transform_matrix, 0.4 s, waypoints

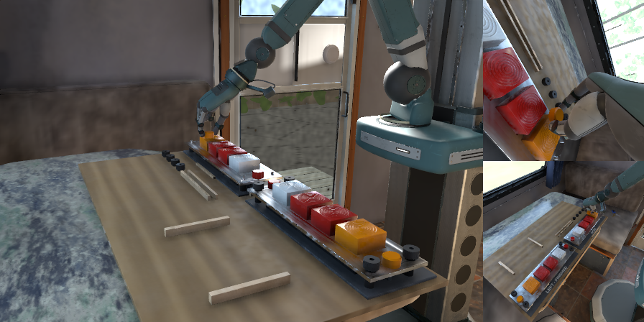R 540 -183 412, 4 -38 -93, 99 11 0, 11, tips 15 28 124, 15 64 126, 7 45 65. Base. Camera 941 862 681, -41 -86 -30, -90 43 0
matrix: -0.102 0.994 0.045 0.540 0.920 0.112 -0.375 -0.183 -0.378 0.003 -0.926 0.412; gripper: 0.011; thumb: 0.015 0.028 0.124; index: 0.015 0.064 0.126; middle: 0.007 0.045 0.065
base: 0.000 0.000 0.000

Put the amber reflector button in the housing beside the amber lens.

matrix: 0.040 0.999 -0.011 0.522 0.922 -0.041 -0.386 -0.266 -0.386 0.005 -0.922 0.402; gripper: 0.000; thumb: 0.015 0.035 0.123; index: 0.016 0.056 0.124
